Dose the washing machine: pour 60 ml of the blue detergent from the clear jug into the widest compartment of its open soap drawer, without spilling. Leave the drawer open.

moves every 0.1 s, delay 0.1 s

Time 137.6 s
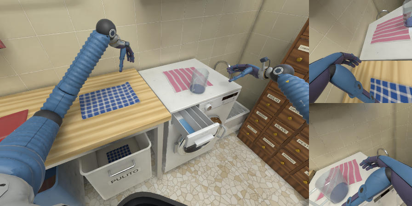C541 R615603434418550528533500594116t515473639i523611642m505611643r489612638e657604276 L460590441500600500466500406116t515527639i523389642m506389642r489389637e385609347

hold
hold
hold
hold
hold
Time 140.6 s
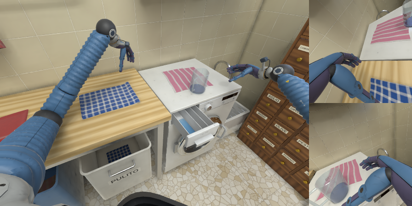C541 R615603434418550528533500594116t515473639i523611642m505611643r489612638e657604276 L460590441500600500466500406116t515527639i523389642m506389642r489389637e385609347

hold
hold
hold
hold
hold
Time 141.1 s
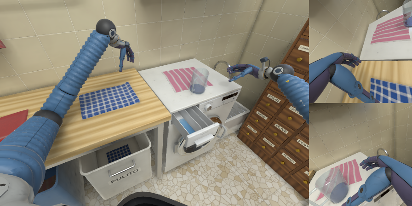C541 R615603434418550528533500594116t515473639i523611642m505611643r489612638e657604276 L460590441500600500466500406116t515527639i523389642m506389642r489389637e385609347

hold
hold
hold
hold
hold
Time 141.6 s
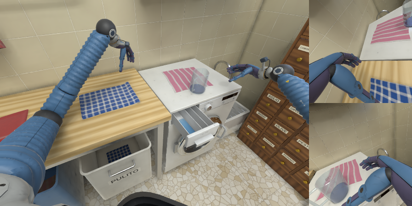C541 R615603434418550528533500594116t515473639i523611642m505611643r489612638e657604276 L460590441500600500466500406116t515527639i523389642m506389642r489389637e385609347

hold
hold
hold
hold
hold
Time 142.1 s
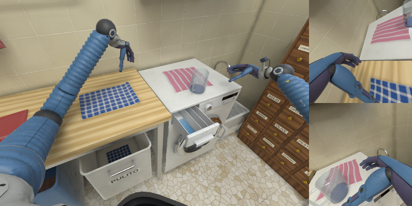C541 R615603434418550528533500594116t515473639i523611642m505611643r489612638e657604276 L460590441500600500466500406116t515527639i523389642m506389642r489389637e385609347

hold
hold
hold
hold
hold
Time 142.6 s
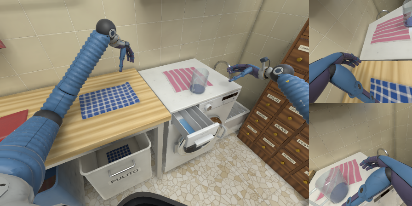C541 R615603434418550528533500594116t515473639i523611642m505611643r489612638e657604276 L460590441500600500466500406116t515527639i523389642m506389642r489389637e385609347

hold
hold
hold
hold
hold
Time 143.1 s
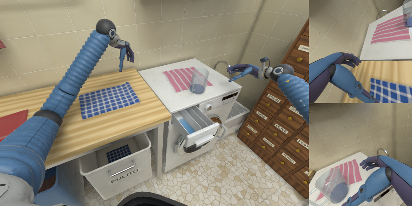C541 R615603434418550528533500594116t515473639i523611642m505611643r489612638e657604276 L460590441500600500466500406116t515527639i523389642m506389642r489389637e385609347

hold
hold
hold
hold
hold
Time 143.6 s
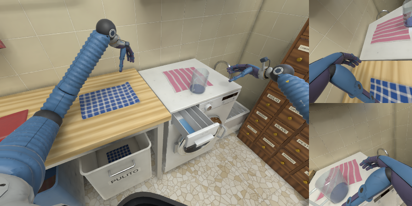C541 R615603434418550528533500594116t515473639i523611642m505611643r489612638e657604276 L460590441500600500466500406116t515527639i523389642m506389642r489389637e385609347

hold
hold
hold
hold
hold
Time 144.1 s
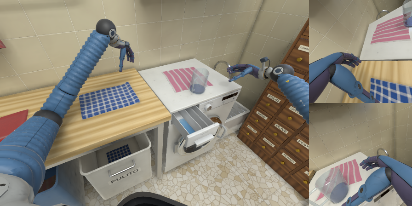C541 R615603434418550528533500594116t515473639i523611642m505611643r489612638e657604276 L460590441500600500466500406116t515527639i523389642m506389642r489389637e385609347

hold
hold
hold
hold
hold
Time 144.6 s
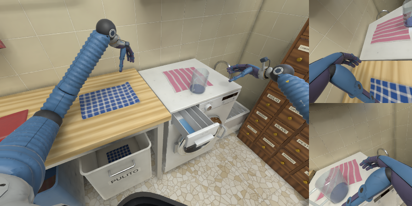C541 R615603434418550528533500594116t515473639i523611642m505611643r489612638e657604276 L460590441500600500466500406116t515527639i523389642m506389642r489389637e385609347

hold
hold
hold
hold
hold
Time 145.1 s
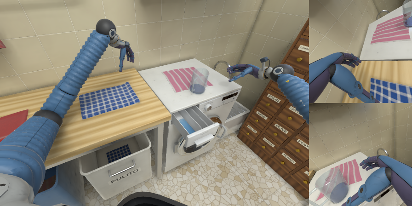C541 R615603434418550528533500594116t515473639i523611642m505611643r489612638e657604276 L460590441500600500466500406116t515527639i523389642m506389642r489389637e385609347

hold
hold
hold
hold
hold
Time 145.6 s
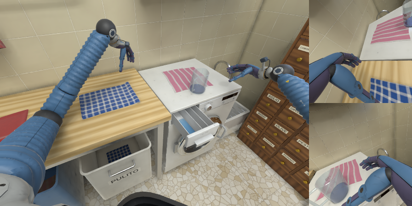C541 R615603434418550528533500594116t515473639i523611642m505611643r489612638e657604276 L460590441500600500466500406116t515527639i523389642m506389642r489389637e385609347

hold
R492504501
R483510504
R475516507
R472517508
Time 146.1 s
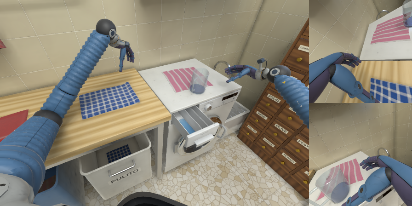C542 R609607439418550528533500595116t515473639i523611642m505611643r489612638e654607282 L459591446500600500466500406116t515527639i523389642m506389642r489389637e383611352

R468519509
R468519510
R467518510
R467516509500500500500
R468514509e479511515
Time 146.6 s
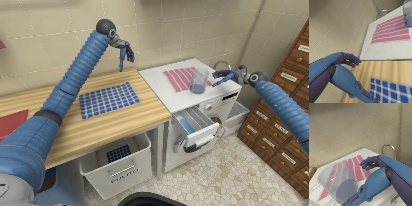C541 R595616440418550528533500594116t515473639i523611642m505611643r489612638e648610282 L461590441500600500466500406116t515527639i523389642m506389642r489389637e385609347

R472511508
R475508507
R479504506
R483502504
R488501503
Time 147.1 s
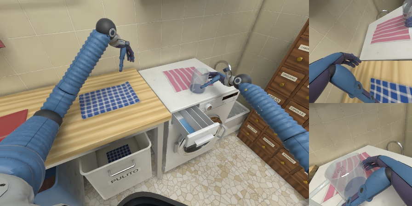C541 R580622445418550528532500595116t515473639i523611642m505611643r489612638e641614288 L461589441500600500466500406116t515527639i523389642m506389642r489389637e385609347

R494499501
hold
hold
hold
hold
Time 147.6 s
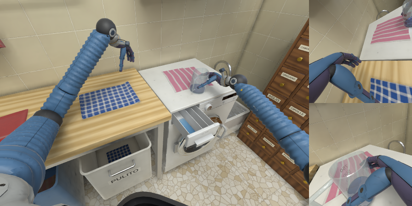C541 R577623446418550528533500595116t515473639i523611642m505611643r489612638e639614289 L461589441500600500466500406116t515527639i523389642m506389642r489389637e385609347

hold
hold
hold
hold
hold
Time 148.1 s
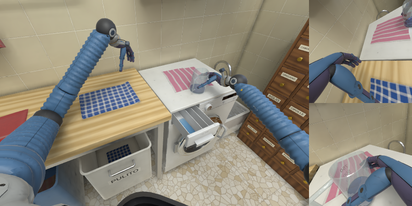C541 R577623446418550528533500595116t515473639i523611642m505611643r489612638e639614289 L461589441500600500466500406116t515527639i523389642m506389642r489389637e385609347

hold
hold
hold
hold
hold
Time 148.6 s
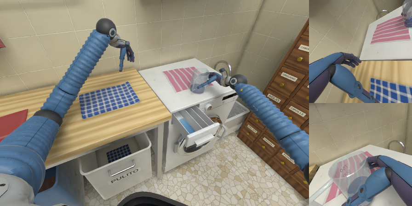C541 R577623446418550528533500595116t515473639i523611642m505611643r489612638e639614289 L461589441500600500466500406116t515527639i523389642m506389642r489389637e385609347

hold
hold
hold
hold
hold
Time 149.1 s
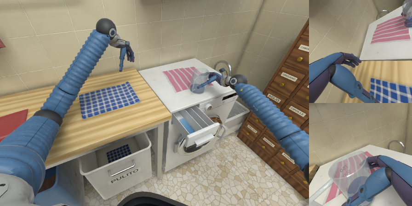C541 R577623446418550528533500595116t515473639i523611642m505611643r489612638e639614289 L461589441500600500466500406116t515527639i523389642m506389642r489389637e385609347

hold
hold
Rt500509503i500497500m501498500r500498500
Rt500511503i500495500m501495500r500495500
hold
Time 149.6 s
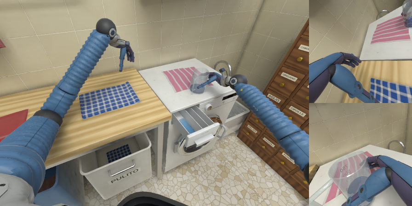C541 R577623446418550528533500595116t515475639i523610642m506610643r489611638e639614289 L461589441500600500466500406116t515527639i523389642m506389642r489389637e385609347

Rt500505500i500496500m500496500r500495500
Rt500503500i500495500m500496500r500495500
Rt500503500m500496500r500495500
Rt500503503i500495500m500496500r500495500
Ri500495500m500496500r500495500
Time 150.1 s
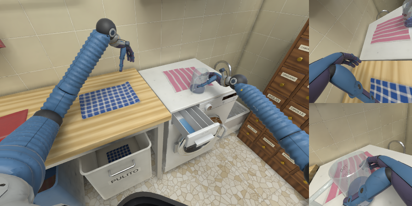C541 R577623446418550528533500595102t515486641i523602642m506603642r490603637e639614289 L461589441500600500466500406116t515527639i523389642m506389642r489389637e385609347

Rt500498499i501500500m500496500r500495500
Rt500512501i500492501m500495500r500499500
Rt501526502i499484500m500491499r500498500
Rt501537501i499478499m500489499r500496500
Rt502536501i499477499m500487499r500494500
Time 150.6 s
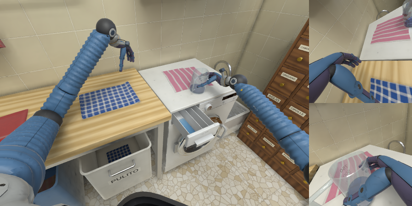C541 R577623446418550528533500595098t515487642i523599642m506600642r490600637e639614289 L461589441500600500466500406116t515527639i523389642m506389642r489389637e385609347

Rt502534501
hold
hold
hold
hold
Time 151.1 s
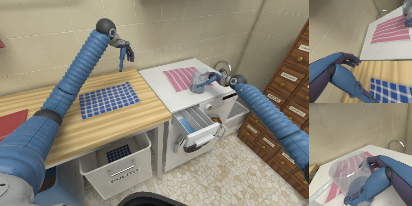C541 R577623446418550528533500595096t515489642i523599642m506600642r490600637e639614289 L461589441500600500466500406116t515527639i523389642m506389642r489389637e385609347

hold
R500491496499499498500
R500484492498498496500
R500481488498496493500
R499484484497494490500
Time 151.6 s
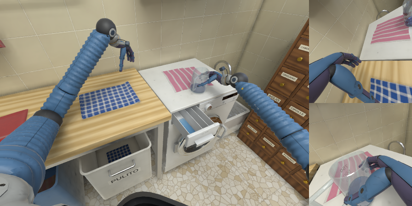C541 R576622445419552527532500595096t515489642i523599642m506600642r489600637e641612289 L461589441500600500466500406116t515527639i523389642m506389642r489389637e385609347

R499485480496493487500
R498486477496493485500
R498488474497493484500
R498489472497492484500
R497491470497492483500
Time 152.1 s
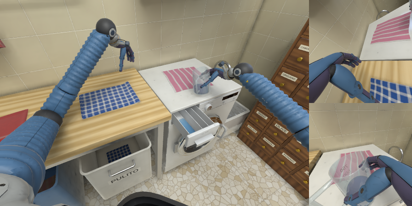C541 R576616434432572514520500598096t515489642i523599642m506600642r489600637e648601289 L461589441500600500466500406116t515527639i523389642m506389642r489389637e385609347

R497492468498492483500
R496495467498492484500
R497495467498492484500
R496497466499492484500e508489496
R496498466499492483500
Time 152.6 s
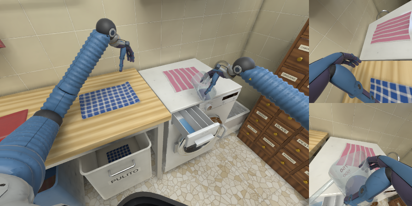C541 R575615417456590503506500600096t515489642i523599642m506600642r489600637e656592285 L461589441500600500466500406116t515527639i523389642m506389642r489389637e385609347

R495501466500492483500
R496501467500493484500
R496503468500493484500
R495504470501492484500
R496506473501492484500
